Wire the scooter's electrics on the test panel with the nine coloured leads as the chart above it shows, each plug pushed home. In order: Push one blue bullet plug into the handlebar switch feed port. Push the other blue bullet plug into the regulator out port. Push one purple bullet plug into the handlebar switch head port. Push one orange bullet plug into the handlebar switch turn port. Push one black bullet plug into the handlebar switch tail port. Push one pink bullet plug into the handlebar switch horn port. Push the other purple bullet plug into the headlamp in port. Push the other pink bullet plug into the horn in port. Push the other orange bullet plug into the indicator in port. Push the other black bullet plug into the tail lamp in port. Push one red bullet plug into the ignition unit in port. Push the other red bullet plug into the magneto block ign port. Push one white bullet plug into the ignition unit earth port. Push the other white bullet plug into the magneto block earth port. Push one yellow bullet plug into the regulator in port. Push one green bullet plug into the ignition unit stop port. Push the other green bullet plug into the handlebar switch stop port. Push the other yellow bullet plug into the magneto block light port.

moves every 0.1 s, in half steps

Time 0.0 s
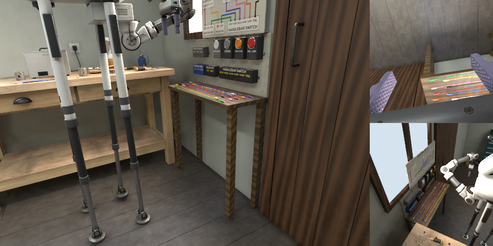C519 R486488519500600499450501587110e505453604

hold
B496497500
B486489500
B473479500
B465472501
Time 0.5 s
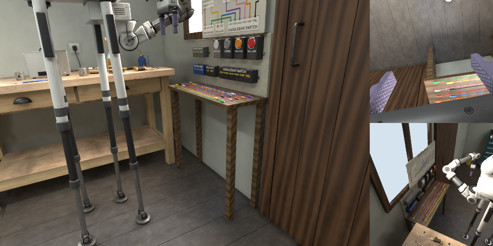C519 R483488511500600499450501587110e502453599

B465472501
B472478501
B485488500
hold
hold
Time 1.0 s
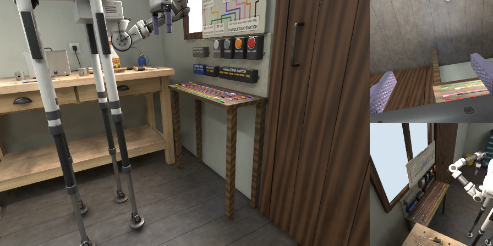C519 R478488499501600499450501587110e497453585

hold
hold
hold
hold
hold
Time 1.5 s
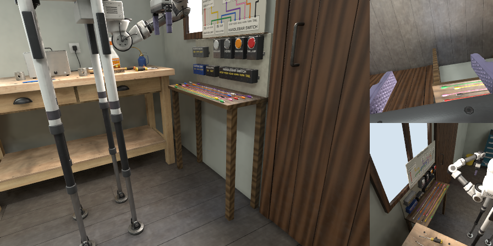C519 R478488500500600499450501587110e497453585

hold
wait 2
R496498498500502503500
R490496493498506504500
R483494491496510508500
R476490488496514511500
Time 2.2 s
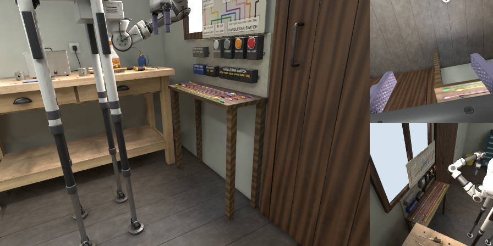C519 R476487499498600498453501588110e498454584

R469488486494518515500
R464484482492522516500
R457482480490526520500e517530472
R450476480490530523500e519536465
R447472483489534526500e519542463
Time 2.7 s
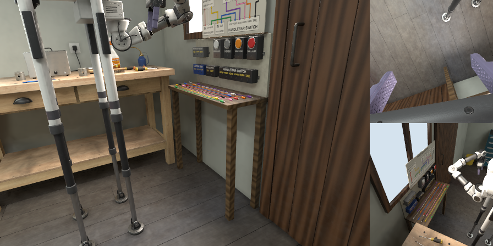C519 R466483495481598493472501596110e501460578

R443468485486538528500
R439464486483542531500
R436458488481546535500
R435452494481550537500
R437446500479552541500
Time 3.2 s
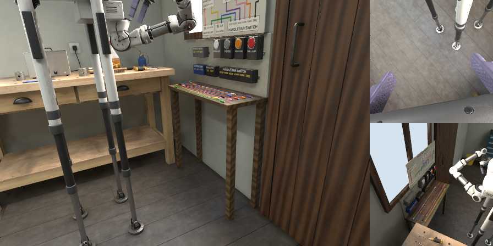C519 R451473492452588493509513599110e505471567

R442442506476554544500e507566434
R447438513472558549500
R456434518470560553500
R465432524468560557500
R479432529465562559500
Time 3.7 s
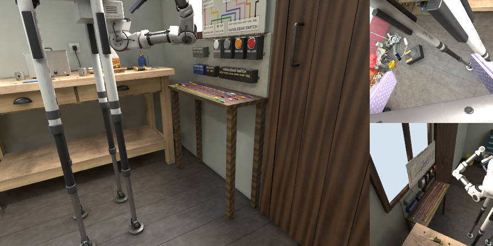C519 R438456496420559507542548577110e505489549

R494434532464562565500
R511438534462562569500e463586412
R528444537463560573500e453590412
R541450534466556574500e445586414
R549460531472552572500e438576419
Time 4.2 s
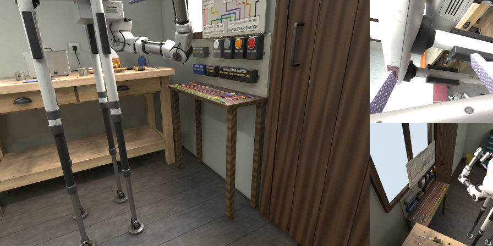C519 R441442504409518538533587536110e495510528

R552470528478550564500e431568422
R552476528486546554500e427556425
R547482529492544539500e424544427
R541486534497542525500e423530428
R535490536497542512500e419518431
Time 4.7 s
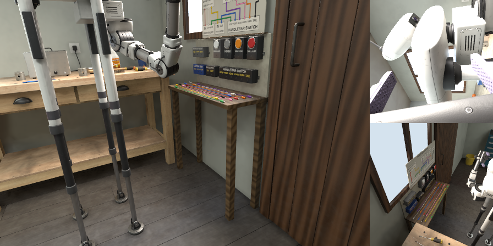C519 R455435512434486574496599516110e477523510

R533494537500540503500e416512433
R536500538499540496500e412506437
R543510540500540493500e407504440
R554516544498540491500e406502446
R571522557497540492500e412498454
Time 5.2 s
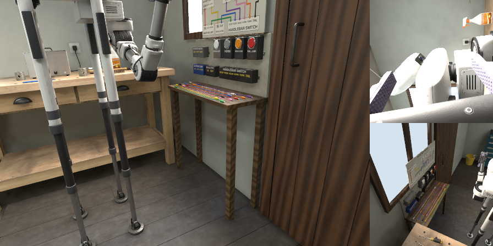C519 R466437522463487592503599515110e455525494

R593522575494540492500e425486461
R614528600490540490500e440476468
R632540623484540489500e458466472
R639554643480538487500e477456477
R638572654478534484500e490446480
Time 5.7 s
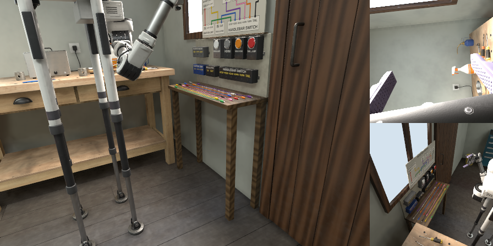C519 R495446548494498600514599503110e442519487

R627590660477530480500e494442482
R610606658475526477500e501436484
R590620651475522477500e506434488
R568632639475520477500e508430491
R549642624473516475500e511426494
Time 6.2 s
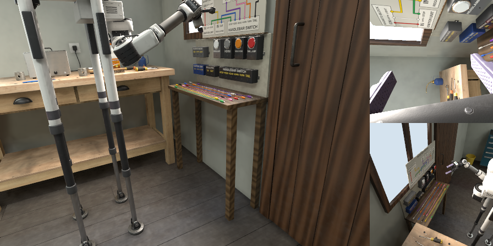C519 R522474586516517597529593478110e444504484

R528648607473514475500e509424496
R511646587476514475500e512430499
R498628567484516479500e510434503
R494594552496518488500e512438506
R496548541511524502500e514442509
